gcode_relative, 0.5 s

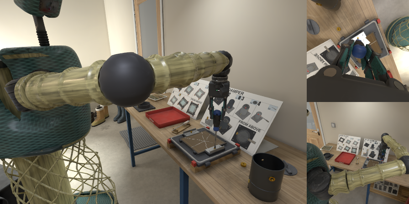R 828 -195 246, 0 0 -100, -90 43 -1, 31. Base. Camera 522 -894 568, 3 94 -33, 100 -5 -6

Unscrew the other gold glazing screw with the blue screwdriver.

G91 G1 X0.3 Y-0.1 Z0.0 A0.0 B-0.2 C37.7 S21.8
